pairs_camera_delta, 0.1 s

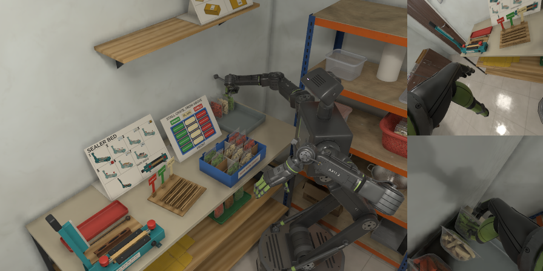R 166 -270 2444, -16 69 71, 47 -58 66, 34, tips 15 23 124, 24 71 125, 6 71 125, -10 40 66, -21 39 59. L 263 213 1395, 4 80 60, 100 -4 -1, 96, tips 15 12 123, 21 -106 124, 4 -106 125, -13 -107 122, -28 -104 102. Base. Camera 1361, -4 -80 -60

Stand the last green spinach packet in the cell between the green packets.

R: position x=+0 y=+0 z=+0 grip=-24 thumb thumb_x=+0 thumb_y=+18 thumb_z=+0 index index_x=-2 index_y=-7 index_z=+1 middle middle_x=-3 middle_y=-8 middle_z=+1 ring ring_x=+0 ring_y=+0 ring_z=-1 little little_x=+0 little_y=+0 little_z=+0 | L: position x=+0 y=+0 z=+0 | base forward=+0 left=+0 turn_left=+0.0
